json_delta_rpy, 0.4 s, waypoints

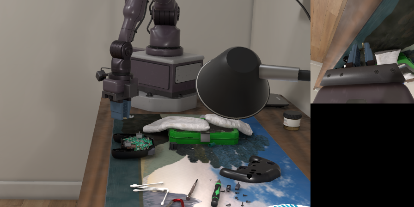R 350 146 52, 0 0 -100, -100 -4 0, 15. Camera 1336 1158 437, -72 -65 -24, -67 74 3

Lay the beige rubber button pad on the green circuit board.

{"arm": {"position": {"x": 20.9, "y": 40.4, "z": 20.2}, "rotation": {"roll": 0.0, "pitch": 0.0, "yaw": 34.5}}}
